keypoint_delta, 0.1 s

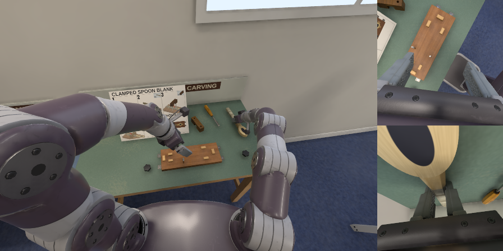R 316 745 676, -17 79 59, -96 0 -28, 23. L -26 496 325, 38 90 21, 45 3 -89, 94. Base. Head 0 50. Camera 768, 0 77 64, 100 0 0

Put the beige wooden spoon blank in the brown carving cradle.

R495481496476500492520500504 L500500500500500500500500500 E499500
